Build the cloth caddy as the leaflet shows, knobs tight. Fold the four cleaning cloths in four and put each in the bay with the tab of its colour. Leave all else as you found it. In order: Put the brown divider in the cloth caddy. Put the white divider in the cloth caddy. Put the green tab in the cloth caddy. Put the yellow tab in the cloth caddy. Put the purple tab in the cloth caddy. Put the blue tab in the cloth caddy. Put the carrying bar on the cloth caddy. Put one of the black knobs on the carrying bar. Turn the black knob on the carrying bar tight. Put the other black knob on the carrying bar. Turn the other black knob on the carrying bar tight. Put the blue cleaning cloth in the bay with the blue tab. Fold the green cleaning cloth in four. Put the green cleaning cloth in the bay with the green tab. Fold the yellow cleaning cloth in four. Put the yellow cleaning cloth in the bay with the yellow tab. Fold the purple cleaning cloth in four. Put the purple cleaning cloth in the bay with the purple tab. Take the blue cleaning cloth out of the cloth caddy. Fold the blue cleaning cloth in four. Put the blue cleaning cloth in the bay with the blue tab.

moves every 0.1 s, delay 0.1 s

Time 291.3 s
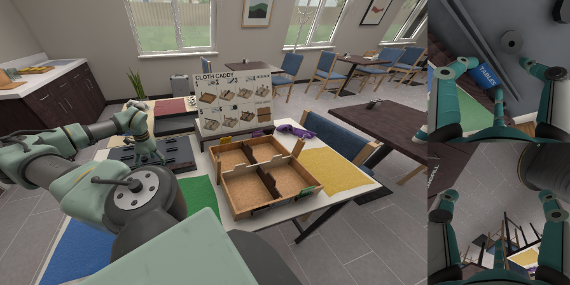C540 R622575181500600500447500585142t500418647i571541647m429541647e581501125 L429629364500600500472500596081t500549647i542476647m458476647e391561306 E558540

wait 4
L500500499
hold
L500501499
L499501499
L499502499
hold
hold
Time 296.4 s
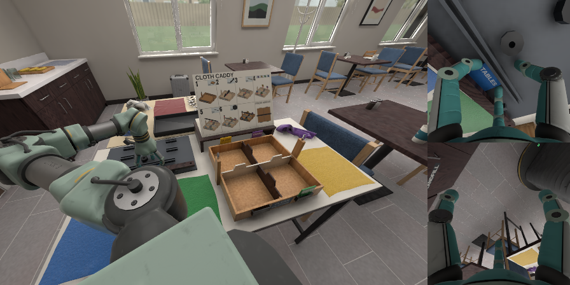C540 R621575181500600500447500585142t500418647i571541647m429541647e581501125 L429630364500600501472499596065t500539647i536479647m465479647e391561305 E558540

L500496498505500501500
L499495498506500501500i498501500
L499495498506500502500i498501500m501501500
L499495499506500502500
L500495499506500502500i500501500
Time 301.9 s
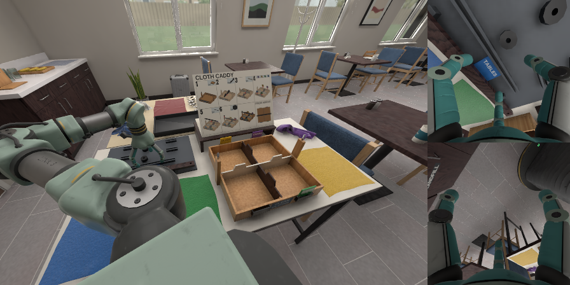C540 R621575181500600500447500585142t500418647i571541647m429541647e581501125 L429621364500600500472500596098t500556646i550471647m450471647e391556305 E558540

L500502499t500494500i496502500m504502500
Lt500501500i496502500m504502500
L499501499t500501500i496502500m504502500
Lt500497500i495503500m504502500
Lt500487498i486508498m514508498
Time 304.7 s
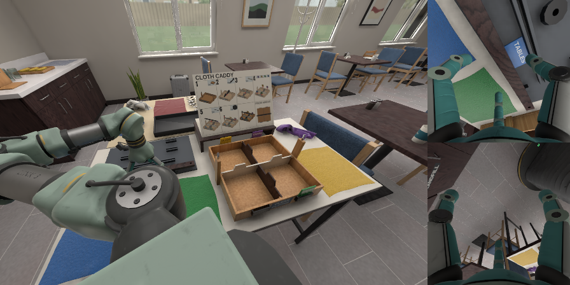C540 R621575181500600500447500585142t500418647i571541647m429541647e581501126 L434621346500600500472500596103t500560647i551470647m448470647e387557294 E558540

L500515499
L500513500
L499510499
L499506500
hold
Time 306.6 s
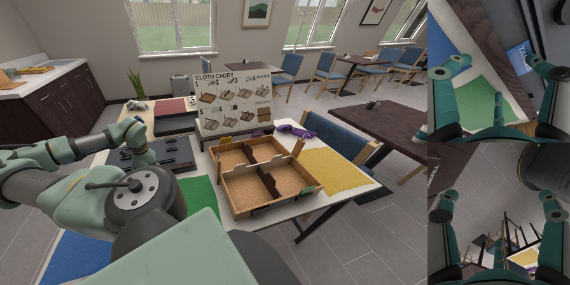C540 R622575181500600500447500585142t500418647i571541647m429541647e581501125 L434629346500600500472500596103t500560647i551470647m448470647e388562294 E558540

hold
Lt500501500
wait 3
L500500499
L500500498
L500500497
L501500496
L501500495
L501500494
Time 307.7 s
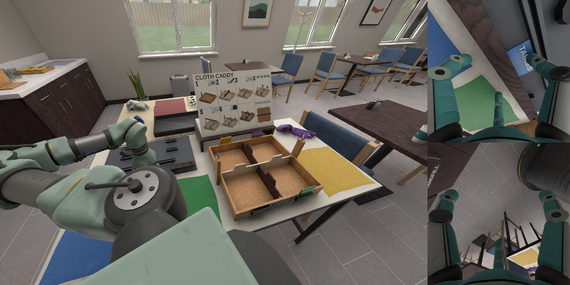C540 R621575181500600500447500585142t500418647i571541647m429541647e581501125 L434629345500600501472499596104t500561646i551470647m448470647e388562293 E558540

L501500493
L501499493t500498500
L501499493
L501499494
L501500494t500498501
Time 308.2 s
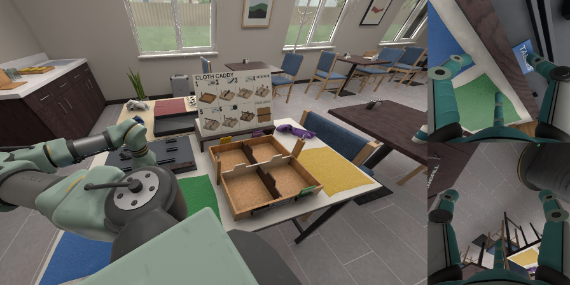C540 R621575181500600500447500585142t500418647i571541647m429541647e581501125 L435629343500600501472499596104t500561646i551470647m448470647e387562292 E558540

L501500495
L501500495
hold
L500500497t500497500
hold
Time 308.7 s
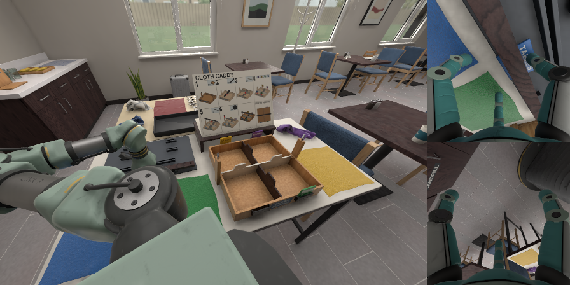C540 R621575181500600500447500585142t500418647i571541647m429541647e581501126 L435629342500600501472499596104t500561647i551470647m448470647e387562291 E558540

hold
hold
L499499500
L499498500
L499496501t500498500
L499495502
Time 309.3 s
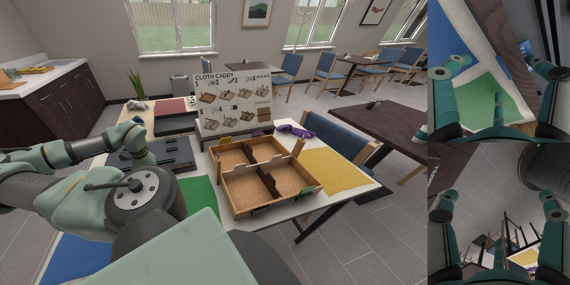C540 R621575181500600500447500585142t500418647i571541647m429541647e581501125 L435629341500600500472500596103t500559647i551470647m448470647e387561291 E558540

L498495505t500501500
L497496508
L496498511
L496499512
L497501510
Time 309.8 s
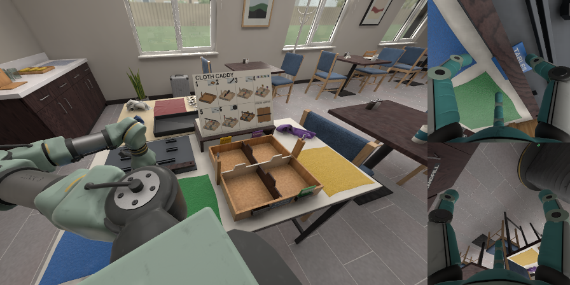C540 R621575181500600500447500585142t500418647i571541647m429541647e581501125 L435628344500600500472500596103t500559647i551470647m448470647e387561292 E558540

L498503506
L498504503
L499505500
L499504500
hold
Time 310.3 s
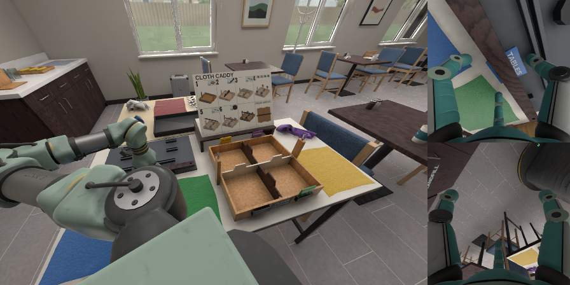C540 R621575181500600500447500585142t500418647i571541647m429541647e581501125 L434629346500600500472500596103t500559647i551470647m448470647e388561294 E558540

L499501500
hold
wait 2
L500499498
hold
L501499496
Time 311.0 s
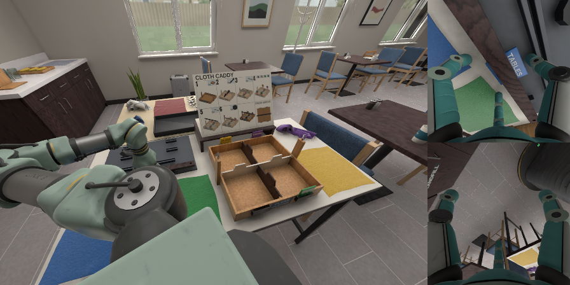C540 R621575181500600500447500585142t500418647i571541647m429541647e581501125 L434630346500600500472500596103t500559647i551470647m448470647e388561294 E558540

L501499495
L501499494
L501499493
L501499493e500504496
L501499493
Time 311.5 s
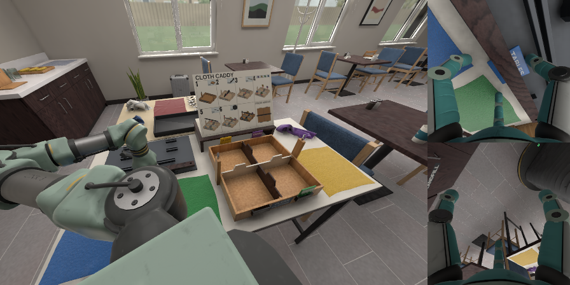C540 R621575181500600500447500585142t500418647i571541647m429541647e581501125 L435630344500600500472500596103t500559647i551470647m448470647e388561293 E558540

L501499493
L501499492
L502499493
L502499493
hold
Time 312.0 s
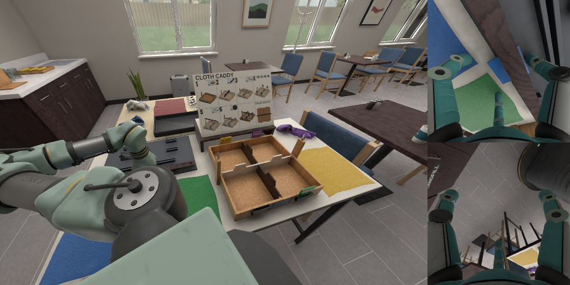C540 R622575181500600500447500585142t500418647i571541647m429541647e581501125 L435630342500600500472500596103t500559647i551470647m448470647e387562291 E558540

L500500496
hold
hold
L500499499
hold
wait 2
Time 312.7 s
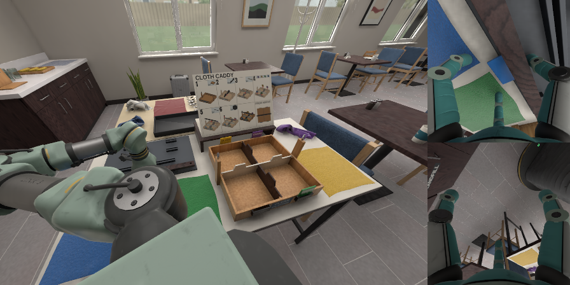C540 R622575181500600500447500585142t500418647i571541647m429541647e581501125 L436630341500600500472500596103t500560647i551470647m448470647e387562291 E558540

L499498500t500499500i500501500m501501500
L499497502t500496500i497502500m503502500
L498495503t500492500i491505500m510506500
L498495505t500483499i479512498m521512498
L497494506t500474496i469518493m531518493
L497495507501500500500t500476495i471517492m528516492
L497496508503500501500t500506501i510494502m490494502
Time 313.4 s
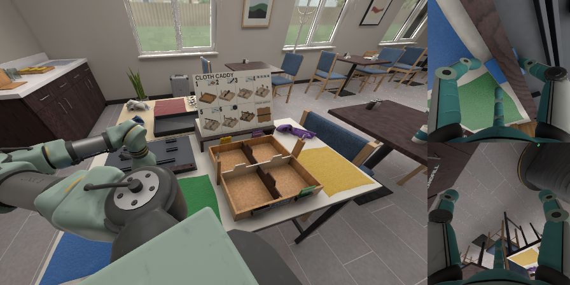C540 R622575181500600500447500585142t500418647i571541647m429541647e581501125 L435629342500600500472500596049t500537645i527485643m474485643e387561292 E558540

L497499509506500501500t500514503i518489505m481489505
L497500509507500502500t500516503i520489505m477488505
L497502509508500502500t500505501i508496501m492495501
L497503507507500502500t500501500m498499500
L497503506
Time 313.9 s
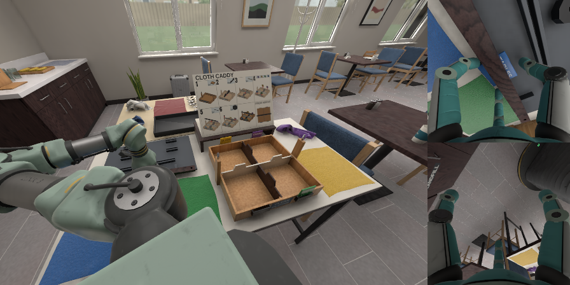C540 R621575181500600500447500585142t500418647i571541647m429541647e581501125 L434629346498600507472493596080t500548647i540477647m458476647e387562291 E558540

L498503504503500501500
L499503502t500499500e499498500
L499503501e500496502
L499503500e500491503
hold
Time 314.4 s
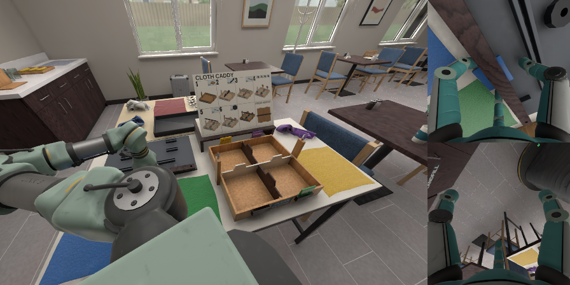C540 R622575181500600500447500585142t500418647i571541647m429541647e581501125 L434630347497599511472489595078t500547647i541477647m459476647e387562291 E558540

hold
hold
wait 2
Lt500495497i495502497m504503498
hold
Lt500496497i496502497m504502498
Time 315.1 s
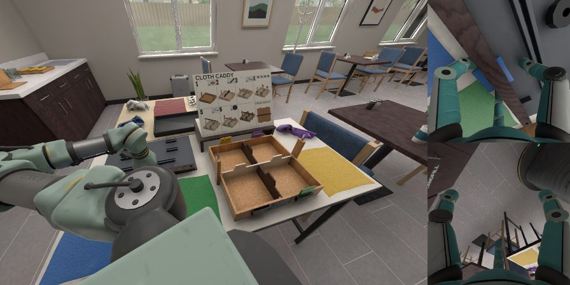C540 R621576181500600500447500585142t500418647i571541647m429541647e581501125 L434631347497599511472489595073t500544645i538478646m461478646e387560292 E558540

Lt500497500i497502500m505502499
Lt500494500i492505500m509505499
Lt500500499i499500498m502501498
Lm502500498
Lm502499498
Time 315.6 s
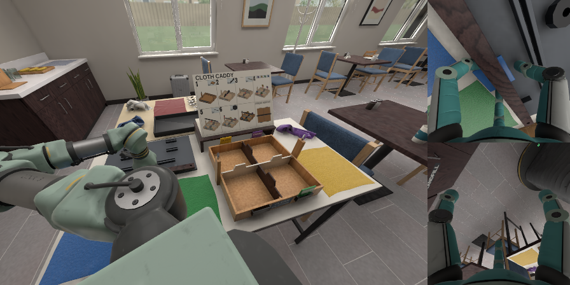C540 R621576181500600500447500585142t500418647i571541647m429541647e581501125 L434631347497599511472489595064t500538644i536481645m464481645e387560292 E558540

Lt500501500i498499499m502499498
hold
Lm502500499
Li497500500m503500500
Li497501500
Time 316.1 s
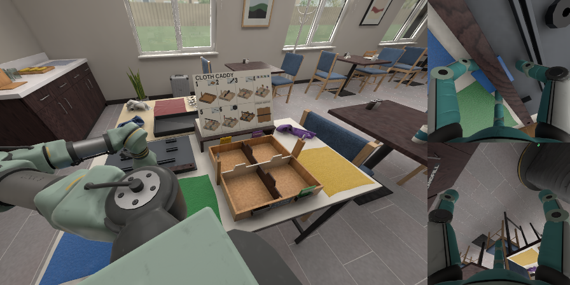C540 R621576181500600500447500585142t500418647i571541647m429541647e581501125 L434631347497599511472489595068t500541643i537479643m463479642e387560292 E558540

L500499499
Li496501500
L500499498m504501500
L500499497
L501499496
L501498495i496501499m504501500
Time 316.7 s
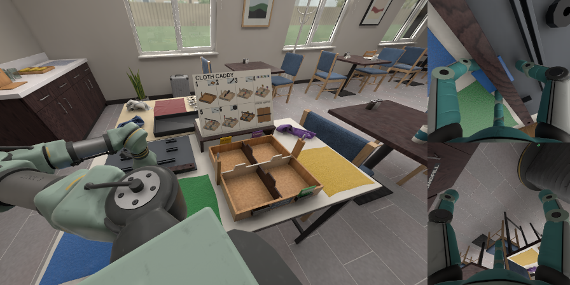C540 R622576181500600500447500585142t500418647i571541647m429541647e581501125 L434631347497599511472489595067t500541643i537479643m464479643e387560291 E558540

L501498495
L501498495i495501499e499495498
L500499495e499493498
L500499496m505501500e499488500
Le500491501
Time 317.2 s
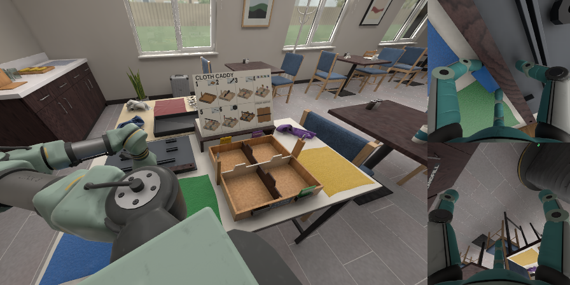C540 R621576181500600500447500585142t500418647i571541647m429541647e581501125 L434631345497599511472489595067t500541643i536479643m463479643e387559291 E558540

hold
hold
Li495501500m505501499
hold
hold
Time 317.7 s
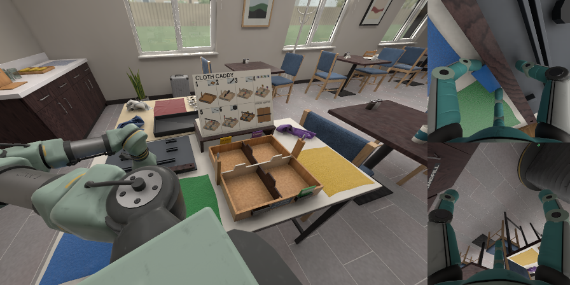C540 R622576181500600500447500585142t500418647i571541647m429541647e581501125 L434631345497599511472489595067t500541643i536479643m464479644e387557291 E558540

Lm506501498
L500499500499500500500i494501499
L500500500498500499500
hold
L499501500497500499500
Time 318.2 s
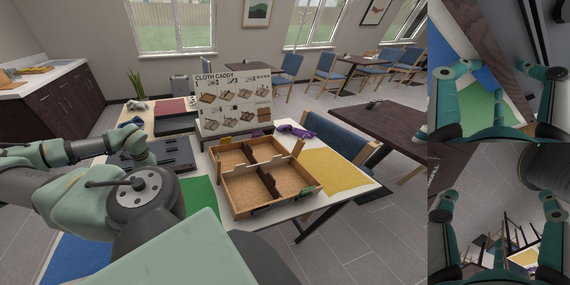C540 R622576181500600500447500585142t500418647i571541647m429541647e581501125 L435631345497599510472490596067t500541643i536479644m464480643e387557292 E558540

L499501500496500499500
L499501499
L500501498497500499500i493501498
L500500497
L500499495
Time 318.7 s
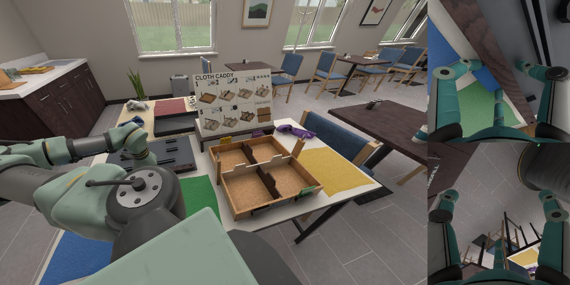C540 R622576181500600500447500585142t500418647i571541647m429541647e581501125 L435631345498600506472494596067t500541643i536480643m464479643e387557293 E558540

L501499495
L501499495
L501499496m507501500
L500499497
hold
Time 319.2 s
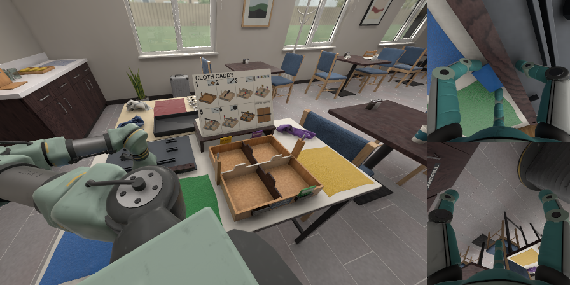C540 R622576181500600500447500585142t500418647i571541647m429541647e581501125 L435631343499600505472495596067t500541643i536480643m464479643e387557292 E558540

Lm507502499
hold
hold
Lt500502502i495500502m506500501
L500498499501500500500t500504504i497498504m504499503
L500498499502500500500t500505503i499497504m502498503
